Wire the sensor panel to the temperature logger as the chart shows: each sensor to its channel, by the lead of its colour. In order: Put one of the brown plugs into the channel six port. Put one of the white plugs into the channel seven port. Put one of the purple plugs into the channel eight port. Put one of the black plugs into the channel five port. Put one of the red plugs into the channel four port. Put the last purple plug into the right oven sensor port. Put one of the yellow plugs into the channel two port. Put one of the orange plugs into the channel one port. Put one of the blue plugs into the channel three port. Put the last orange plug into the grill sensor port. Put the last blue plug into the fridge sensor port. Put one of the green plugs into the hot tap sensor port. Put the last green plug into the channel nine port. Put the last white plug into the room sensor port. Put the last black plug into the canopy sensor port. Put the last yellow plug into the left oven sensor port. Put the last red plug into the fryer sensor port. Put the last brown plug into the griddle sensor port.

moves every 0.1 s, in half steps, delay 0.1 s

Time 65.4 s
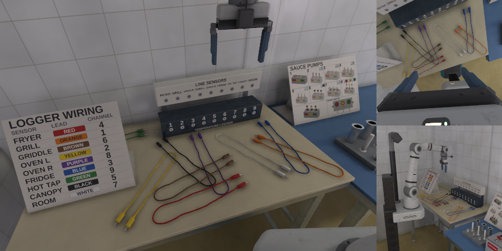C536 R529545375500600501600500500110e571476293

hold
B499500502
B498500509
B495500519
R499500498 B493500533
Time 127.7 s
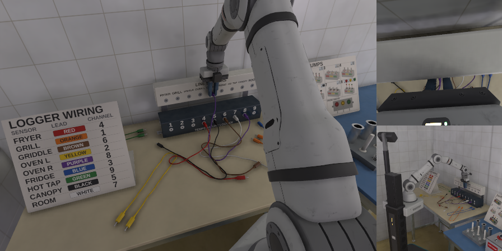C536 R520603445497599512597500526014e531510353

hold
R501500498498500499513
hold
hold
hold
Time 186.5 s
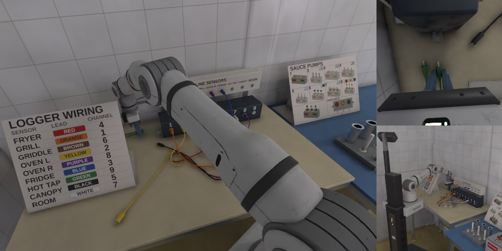C536 R435637426508600503533500405014e481548354

R515406473499482504500
R534402469497476505500
R559402467495472506500
R577410466495468504500
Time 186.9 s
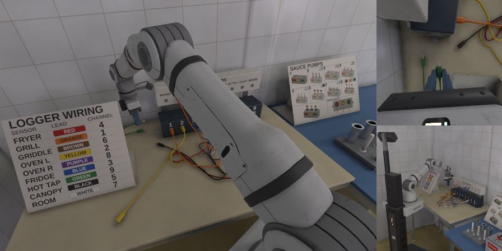C536 R439618420504600503546500411014e486530349

R594420465497464503500
R603428467498460501500
R610442477500460500500
R614456490499460498500
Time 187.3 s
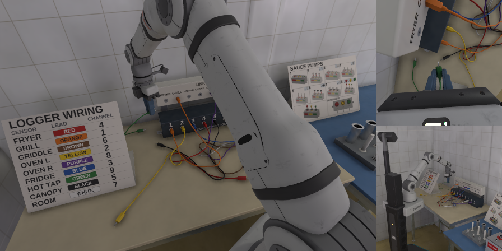C536 R458603413502600502567500426014e499508341

R619472506499458498500
R623480519499458498500
R626488529502458499500
R628490534502458499500
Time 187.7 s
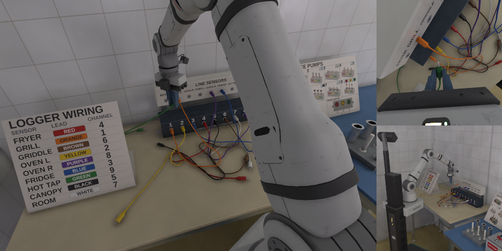C536 R482597415502600503586500449014e512499337

R626494537502458499500
R625494539503458497500
R623496540504458499500
R622496542504458499500
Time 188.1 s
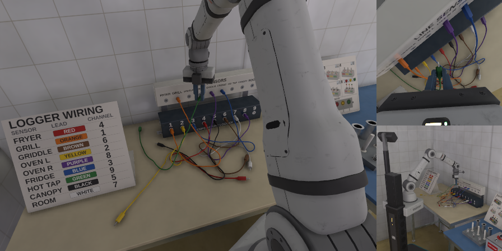C536 R508596423501600505597500476014e524497338

R619500547502458499500
R617502554502458499500
R607510557502460499500
R597516556504464499500
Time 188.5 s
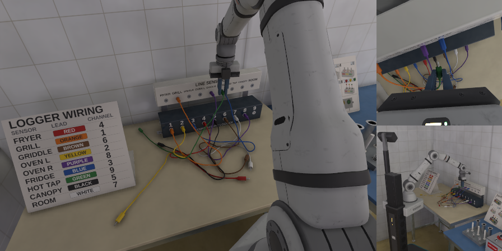C536 R532596434499600507600500506014e535500344

R575524546504470499500
R553528538502478499500
R529528527502488499500
R510526520502494499500
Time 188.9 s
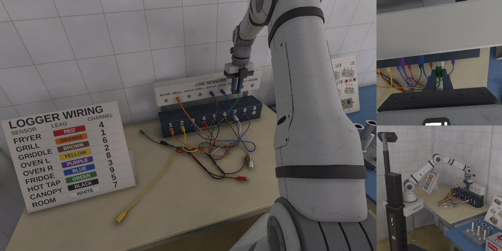C536 R547601443498600507597500525014e543508351

R501516510
hold
hold
hold
hold
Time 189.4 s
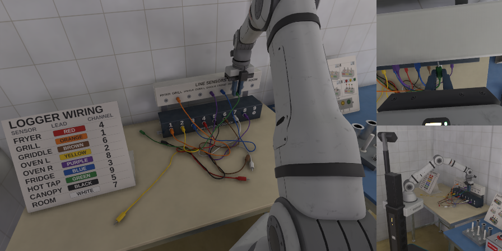C536 R547604445498600508597500526014e543511354

hold
hold
R502498506
R502496512498498501500
R498496515
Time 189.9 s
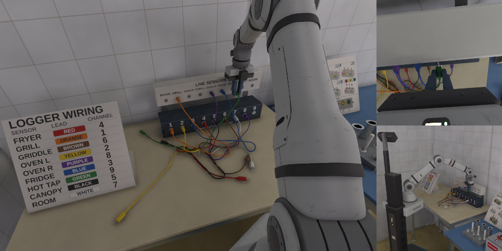C536 R547604445498600508597500526014e543511354

R496498516
R496500514
R498500513
R496500516
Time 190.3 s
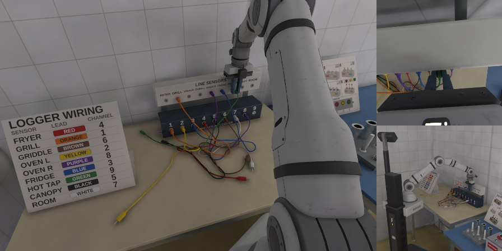C536 R546603448498600507596500527014e543514356

R496498516
R495500518
R494500521
R495500518
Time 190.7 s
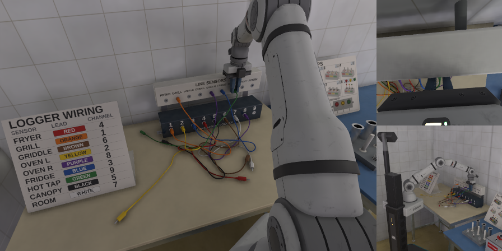C536 R546603451498600506596500527014e543517359

R494500521
hold
hold
R498500507
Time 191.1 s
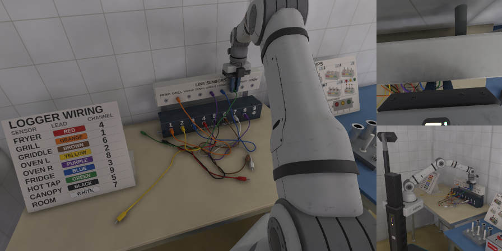C536 R546603452498600506596500527014e543519360

R499500502
R499500498
R501500496
hold
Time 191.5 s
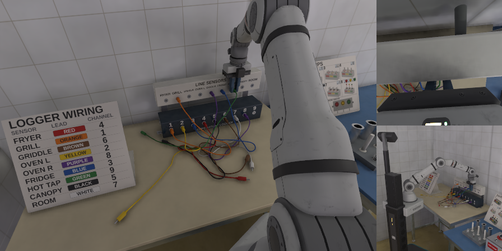C536 R546603452498600508596500527014e543518359

hold
R501498496
hold
hold
R501498496500500500513
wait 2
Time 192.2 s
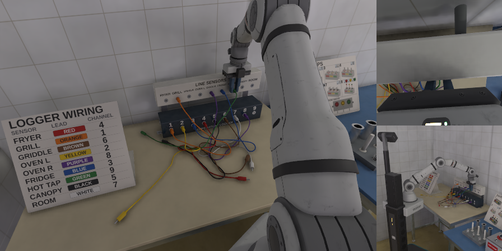C536 R546603451498600508596500527024e543517358

hold
R499492498
R498472492
R490460486500498500500
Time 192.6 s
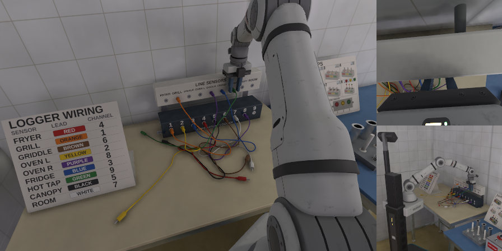C536 R546602451498600508596500527027e543517358

R476460482499496498500
R454466479498494499500
R430466475498492499500
R408464472498488499500
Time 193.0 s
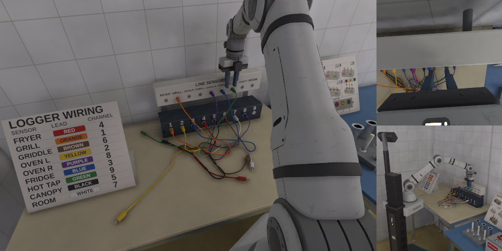C536 R539594447498600507595499530027e540511354

R392464468499486498500
R382468469499484498500
R380470470499484498500
R379474472498484499500
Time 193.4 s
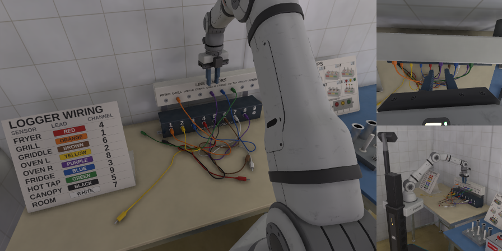C536 R517588441499600507592498539027e531506349

R377478475498484499500
R375484475499482498500
R375486473499482498500
R376488469500482500500
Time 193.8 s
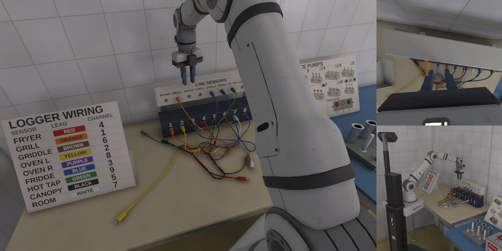C536 R491583435500600506586497550027e519505346

R377492468500482500500
R381498467502482499500
R385506466501484498500
R396516469499484498500
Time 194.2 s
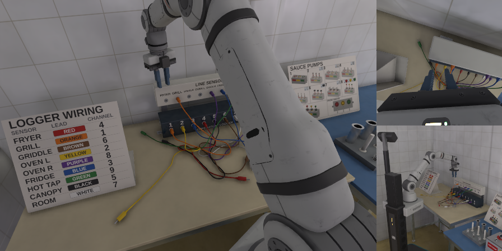C536 R467582429501600507579495560027e508506343

R414532478498486499500
R428552490499486498500
R435576499499486498500
R441596505499486498500
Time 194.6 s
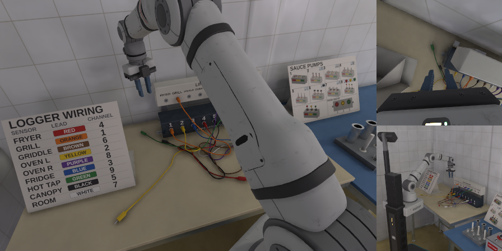C536 R449590425502600506573494568027e498512344

R450612509499486498500
R466618512502486499500
R479618513502488499500
R494606514502492501500
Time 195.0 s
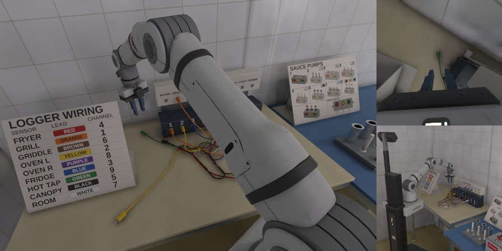C536 R440613427503600506566493575027e489526349

R502592514502494501500
R507568510
R506546506
R503526503501500502500
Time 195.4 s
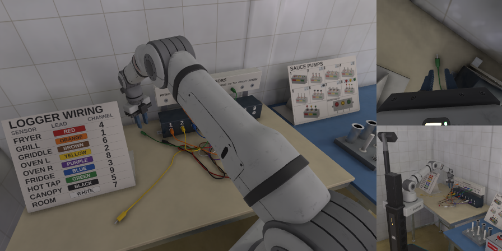C536 R440630429502600507563493577027e487536353

hold
hold
hold
R500500500
hold
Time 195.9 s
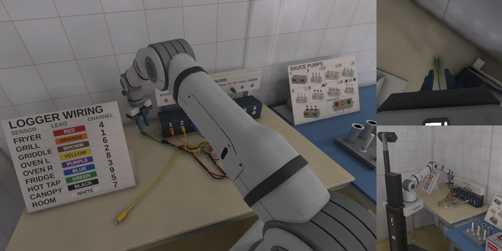C536 R440633430502600507563493577027e487538354

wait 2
R494512502497500503500
R488528502492502507500
R489542503492502507500
R492542502495502506500
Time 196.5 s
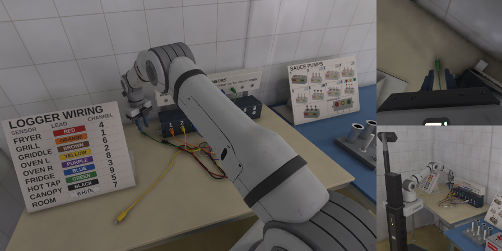C536 R439635430500600505563496577027e487541356

R498534501499502502500
R500524500
R500512500
hold
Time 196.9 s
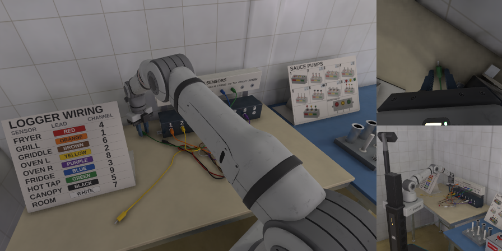C536 R438643430498600503564500577027e486548358

hold
hold
R500500500500500500473
hold
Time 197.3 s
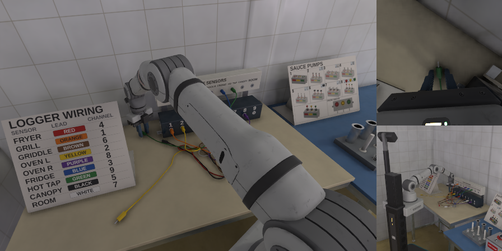C536 R438643430498600503564500577027e486547357

hold
hold
hold
hold
R499478496
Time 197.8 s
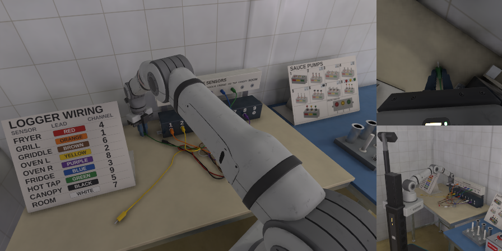C536 R438643430498600503564500577014e486547357

R493456492
R486430481500502500500
R482420468498506501500
R490416461500508500500
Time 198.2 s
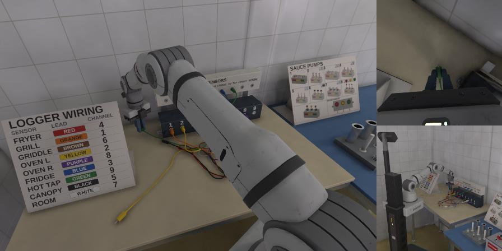C536 R436634428497600503565500576014e486542355

R508418458500508500500
R534422454500510500500
R556426450498512501500
R580432448498512501500
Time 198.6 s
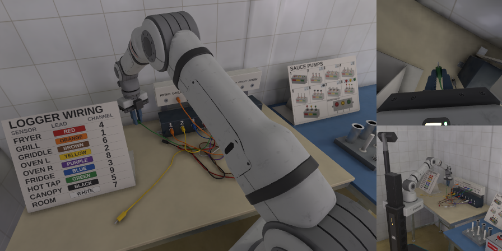C536 R439617419497600503570500571014e489525348

R598440451499514498500
R613450459499514498500
R620460468499514498500
R626470481498514501500
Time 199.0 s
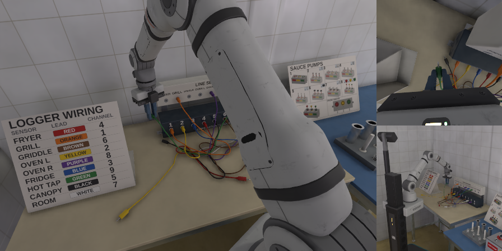C536 R460606410497600504576500564014e501505338

R628480495498514501500
R631486506499514498500
R629488513499514498500
R630490515499514498500
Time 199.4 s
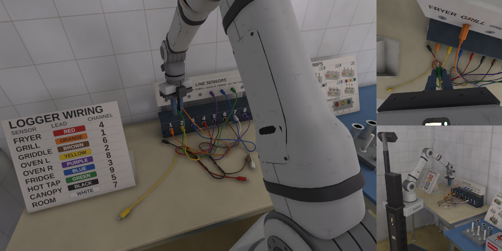C536 R486602409497600503582500557014e515496334

R629492517500512500500
R629492519499512498500
R627492520499512498500
R628492522499512498500
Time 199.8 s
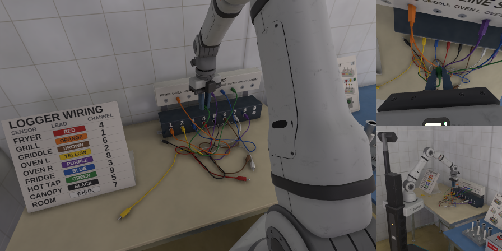C536 R512600413498600503587500549014e527493334

R628494522500512500500
R627496524500512500500
R627498526499512498500
R626504531499512498500
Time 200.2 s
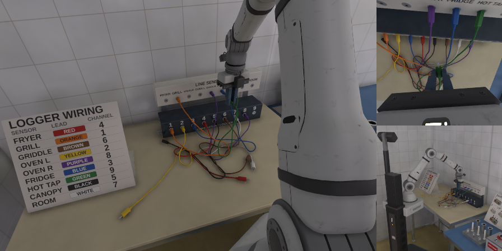C536 R538599418498600503591501541014e538493336

R623514532499512498500
R609526536499512498500
R591538537499510498500
R572556543502510499500
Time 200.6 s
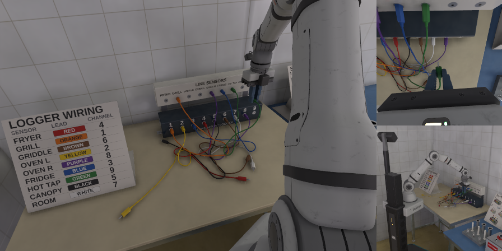C536 R562603425499600502594500534014e549499342

R558572545502508499500
R543590545500506500500
R530602543499506498500
R517596537
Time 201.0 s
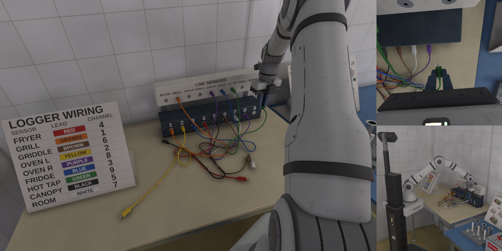C536 R573618434499600502596501528014e556512353

R510580526502504499500
R505556515
R501538510
R500516506
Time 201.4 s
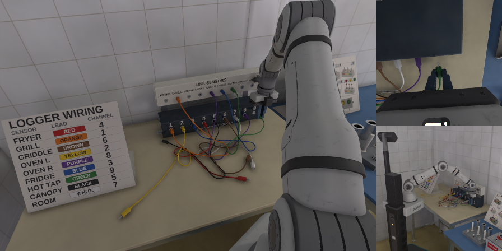C536 R576633439499600502597500526014e559524361

R499506502
R500498500
hold
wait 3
R500498508
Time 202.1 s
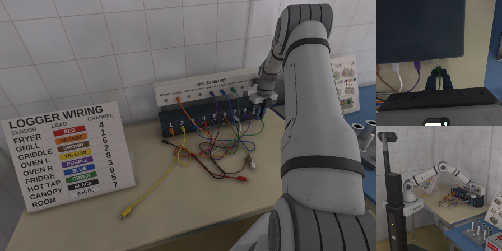C536 R575635439499600503597500526014e559526362

R500498515
R499498517498502499500
R496500516
R496500516500500500500
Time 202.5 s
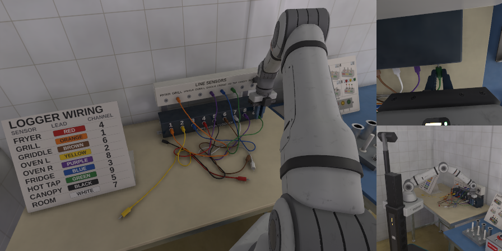C536 R575634442500600502597500525014e558528363

R496500516
R498500513
R496500516
R495500518
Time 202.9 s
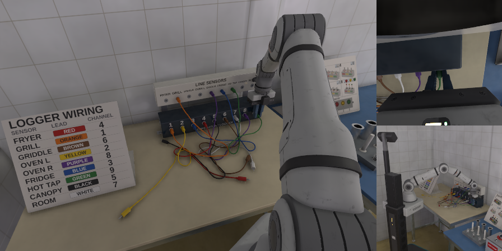C536 R575634445499600502597500526014e558531364

R494500521
R494500521
R494500523
hold
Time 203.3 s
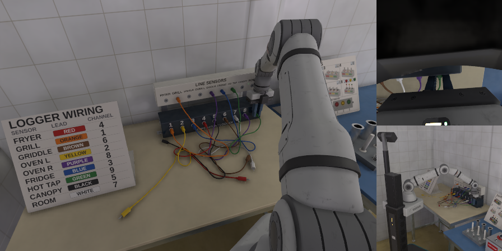C536 R574634447500600501597500526014e558533366

hold
R497500509
R499500504
R500500500
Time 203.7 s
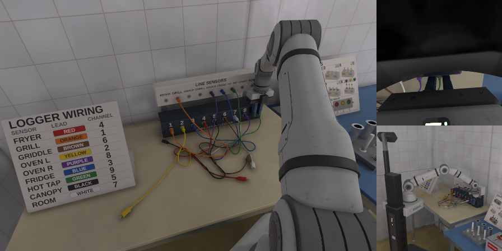C536 R574634447500600501597500526014e558534366

R499500498
R501500498
hold
hold
R501500498500500500513
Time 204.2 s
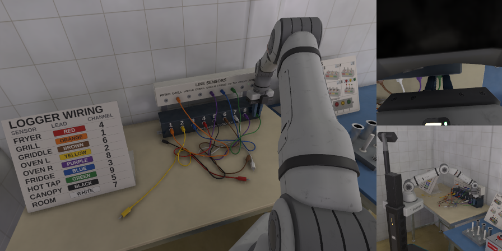C536 R574634447499600502597500526014e558532365

hold
hold
hold
R501490496
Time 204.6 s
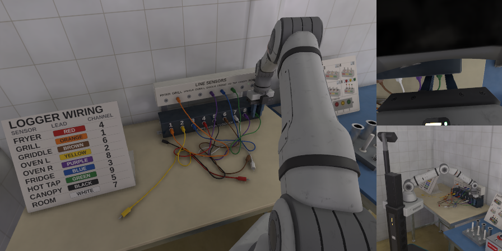C536 R574635447499600502597500526027e558532365

R505470490500498500500
R520450477500492500500
R539440463500484500500
R553436446501474502500
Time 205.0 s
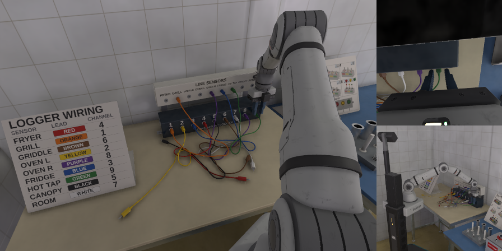C536 R576629445499600502596500528027e558528363

R556436435501462502500
R547442429501454502500
R530456432499448502500
R507472433499442502500
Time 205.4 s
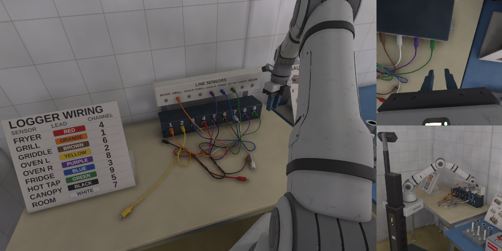C536 R586617432498600503586500550027e563514353

R488484433499432502500
R474492428501426502500
R464498429499422502500
R456504432499420502500
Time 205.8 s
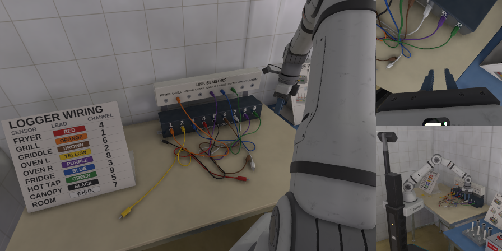C536 R585613418496600501555502584027e562504344

R451508435499420502500
R447510435499420502500
R447512435497420503500
R447514435497420503500
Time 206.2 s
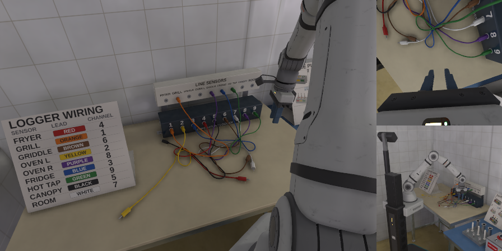C536 R576614404495600497501503600027e558497337

R447516437497420503500
R447518437496420501500
R447522437496420501500
R449528436498422501500
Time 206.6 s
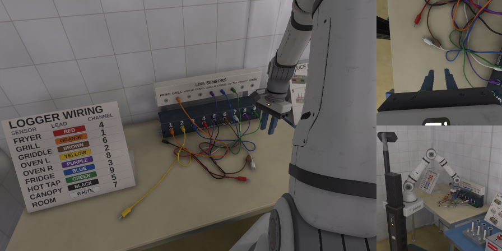C536 R565618391497600492447505585027e552493333

R452536437498424501500
R457540446498430501500
R462544457496440499500
R474542468498456499500
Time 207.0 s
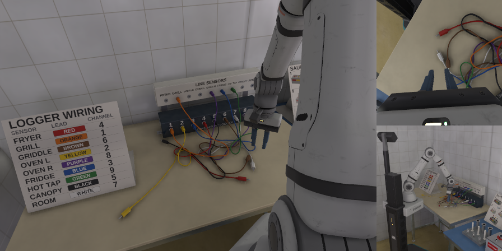C536 R555625379502600490411506545027e547491331

R483536480500474500500
R493524490501488502500
hold
hold
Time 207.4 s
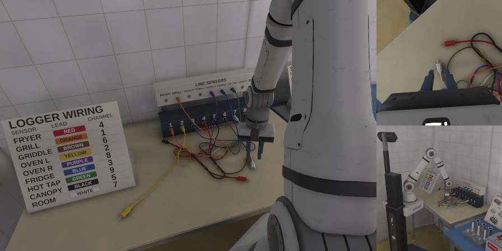C536 R551632374505599490403507524027e544493335

hold
hold
R500500500
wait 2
R502514499504492499500
R504530499508484498500
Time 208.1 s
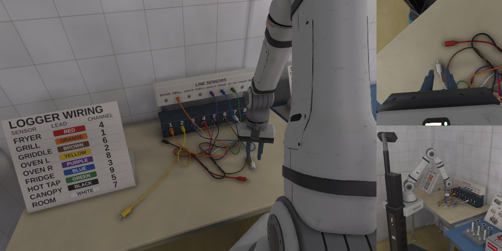C536 R551633374504599490403507524027e545493335

R506542498508484498500
R504544501506490498500
R502536499
R500526500
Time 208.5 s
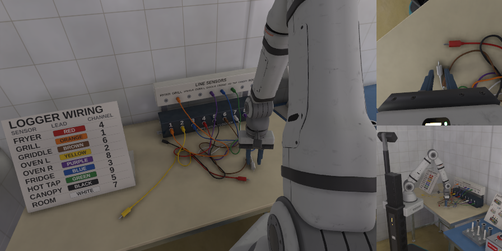C536 R552641374506600495401507515027e545498341

R500512500
hold
hold
hold
